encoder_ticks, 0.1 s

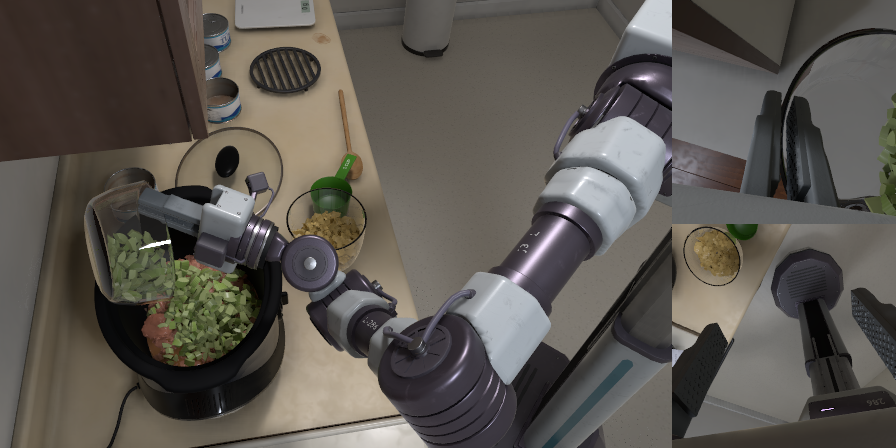R joints 158 -11 -135 85 -24 70 -157, 441 74 1422, 0 0 -100, 0 -100 0, 104. L joints 13 87 -55 115 69 -31 -39, 532 557 1310, 91 34 24, 18 18 -97, 7. Torso joints 904. Camera 65 797 1869, 35 -50 -79, -81 -58 1
3847,1922,510,3012,1777,2850,258,104,2195,3035,1423,3355,2829,1695,1603,7,904

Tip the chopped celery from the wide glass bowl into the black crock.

3848,1922,510,3013,1777,2849,258,104,2175,3002,1410,3339,2895,1789,1518,0,904
